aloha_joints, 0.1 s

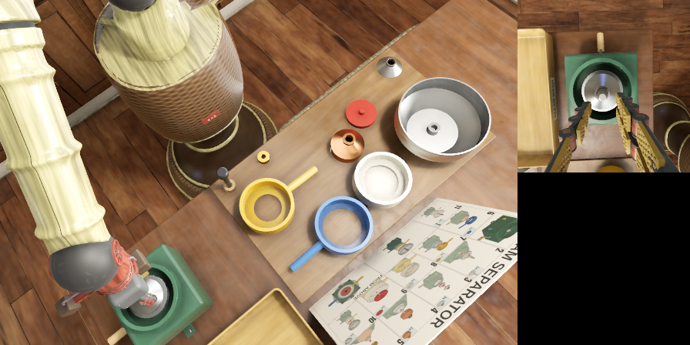R joints 26 28 8 95 -12 46 -114, 567 -335 202, 0 -15 -99, -100 -10 2, 40. Torso joints 190. Camera 764 -96 939, -34 10 -94, 54 83 -11
[0.460, 0.485, 0.136, 1.665, -0.218, 0.801, -1.982, 0.31, 0.190]

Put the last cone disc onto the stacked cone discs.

[0.383, 0.392, 0.170, 1.778, -0.226, 0.742, -1.995, 0.31, 0.190]
